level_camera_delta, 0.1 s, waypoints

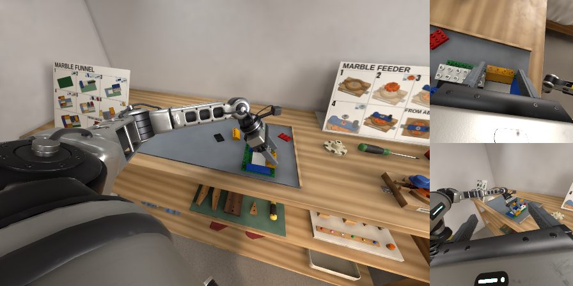R 380 104 15, -60 10 79, 80 -1 60, 110. L 203 383 396, 64 75 -17, -26 0 -97, 69. Base. Head 43 40. Camera 1238, 0 64 76, 100 0 0

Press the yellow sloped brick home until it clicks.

R500500500 L502493498500499499500 B500500500 E499500
